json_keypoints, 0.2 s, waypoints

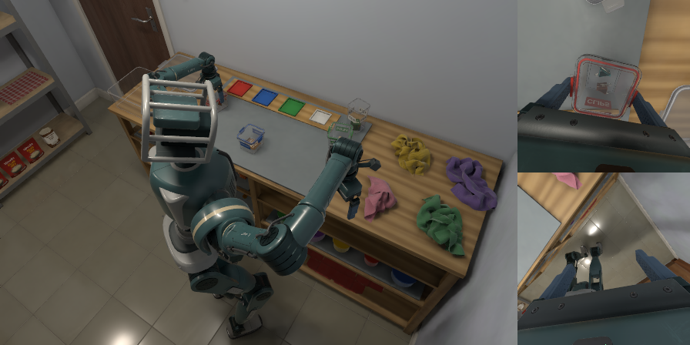R 383 -291 367, 0 0 -100, 0 -100 0, 110. L 294 679 90, 1 2 -100, -33 95 2, 105. Base. Camera -6 -768 1254, 20 60 -78, 91 -41 -9
{"right": {"points": [382.7, -291.6, 487.1, 382.8, -226.2, 367.3, 382.8, -356.2, 366.9]}, "left": {"points": [293.5, 676.5, 210.3, 273.8, 738.2, 91.5, 314.5, 620.0, 89.2]}, "base": [0.0, 0.0, 0.000]}

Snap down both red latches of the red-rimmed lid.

{"right": {"points": [384.1, -288.7, 488.2, 384.1, -223.7, 368.2, 384.1, -353.7, 368.1]}, "left": {"points": [294.1, 678.6, 199.3, 275.5, 733.9, 79.5, 313.1, 624.4, 79.1]}, "base": [0.0, -0.1, 0.000]}
